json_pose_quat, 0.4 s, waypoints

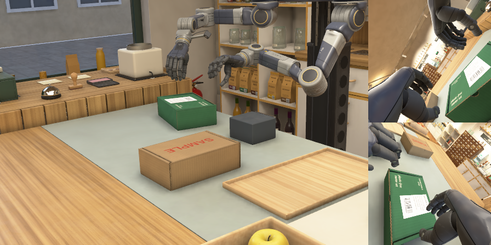R 547 -265 960, 8 2 -100, 86 50 8, 42, tips 15 18 124, 21 75 125, 4 75 125, -13 76 122, -27 78 109. L 505 -97 961, 71 20 -68, -71 27 -65, 42, tips 14 -18 124, 21 -75 125, 4 -75 125, -13 -75 122, -28 -78 109. Base. Camera 1794 1227 1338, -62 -74 -28, -76 65 -5
{"right": {"position": [0.547, -0.265, 0.960], "rotation": [0.029, 0.500, 0.865, 0.031], "gripper": 0.042, "thumb": [0.015, 0.018, 0.124], "index": [0.021, 0.075, 0.125], "middle": [0.004, 0.075, 0.125], "ring": [-0.013, 0.076, 0.122], "little": [-0.027, 0.078, 0.109]}, "left": {"position": [0.505, -0.097, 0.961], "rotation": [0.367, -0.581, 0.708, -0.159], "gripper": 0.042, "thumb": [0.014, -0.018, 0.124], "index": [0.021, -0.075, 0.125], "middle": [0.004, -0.075, 0.125], "ring": [-0.013, -0.075, 0.122], "little": [-0.028, -0.078, 0.109]}, "base": [0.000, 0.000, 0.000]}

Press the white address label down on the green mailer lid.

{"right": {"position": [0.466, -0.299, 0.964], "rotation": [0.056, 0.643, 0.761, 0.067]}, "left": {"position": [0.504, -0.097, 0.961], "thumb": [0.015, -0.018, 0.124], "little": [-0.027, -0.077, 0.109]}}
